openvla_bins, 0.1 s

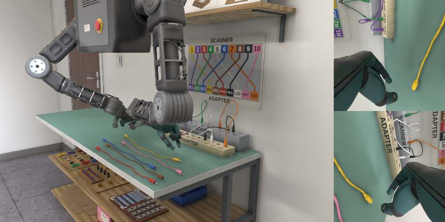R 36 147 1173, 48 82 -31, 70 -14 70, 12, tips 15 27 125, 15 66 125, 7 44 74, -10 40 66. L -213 72 1484, -33 44 83, -91 7 -40, 12, tips 15 -28 124, 15 -66 125, 6 -43 74, -10 -40 66. Base. Camera 444, 0 -98 -20

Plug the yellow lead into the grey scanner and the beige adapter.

128 126 128 120 130 119 33 128 128 128 128 128 128 128 128 128 128 128 128 128 128 128 129 128 128 31 128 128 128 128 128 128 128 128 128 128 128 128 128 128 128
